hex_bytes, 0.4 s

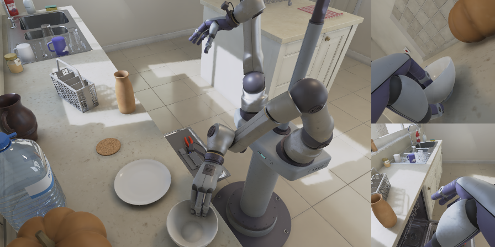R 60 447 1022, -56 78 -28, -40 4 92, 106, tips 16 -12 136, 28 115 137, 6 116 138, -18 116 134. L 36 733 441, -16 87 -47, 28 49 83, 11, tips 17 -35 137, 23 -61 139, 5 -64 138, -13 -65 134. Camera 770, 0 65 76, 100 0 0

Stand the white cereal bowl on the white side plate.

800800800800800800000800800800800800800800800800800800800800800800800800800FFF8027B480180B7D280280084E8008068027F7
